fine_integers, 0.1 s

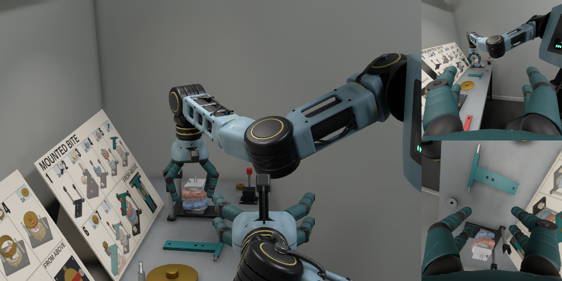R 420 -511 115, 1 0 -100, 99 -11 1, 65, tips 19 -41 131, 19 40 131, -19 40 131, -19 -41 131. L 450 42 298, -34 -94 -7, -94 34 0, 112, tips 19 66 131, 19 -66 131, -19 -66 131, -19 66 131. Base. Camera 754 843 679, -26 -92 -30, -96 28 -3
41966,-51129,11530,23319,20986,46,6468,1869,-4065,13083,1857,4023,13072,-1857,4029,13066,-1857,-4086,13063,45033,4200,29844,9886,-14125,9188,11170,1859,6611,13104,1857,-6615,13100,-1857,-6615,13100,-1857,6615,13101,0,0,0

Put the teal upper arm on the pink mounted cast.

42844,-48491,9430,18011,25713,62,6418,1869,-4044,13083,1857,4029,13075,-1857,4034,13069,-1857,-4134,13050,45030,4199,29843,9906,-14130,9175,11170,1859,6612,13103,1857,-6616,13100,-1857,-6616,13100,-1857,6616,13100,-1,2,0
